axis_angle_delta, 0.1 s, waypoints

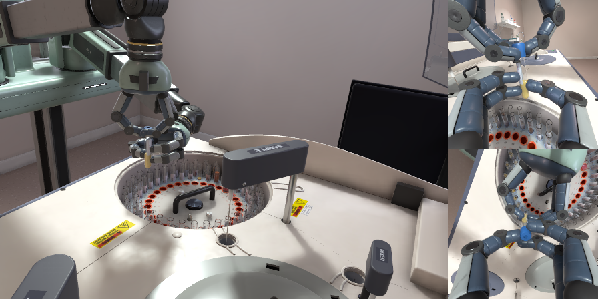R 708 -214 132, 0 0 -100, 79 61 0, 0, tips 0 -10 129, 12 12 132, -12 -2 127. L 709 -214 94, 26 -97 0, -95 -26 -16, 6, tips 0 12 130, 12 -12 132, -12 -9 130. Camera 1134 -691 388, -43 81 -40, 86 50 8

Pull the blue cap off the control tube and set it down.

right position: 0.2 0.0 0.6; rotation: 0.61 -0.74 -0.30 0.2; gripper: 0.0; thumb: 0.0 1.2 -0.9; index: 0.0 -1.8 -1.2; middle: 0.0 -0.3 -0.3
left position: -0.1 0.0 -0.3; rotation: 0.49 0.78 -0.40 0.3; gripper: 0.0; thumb: 0.0 -1.3 -0.9; index: 0.0 1.6 -1.0; middle: 0.0 1.2 -0.8
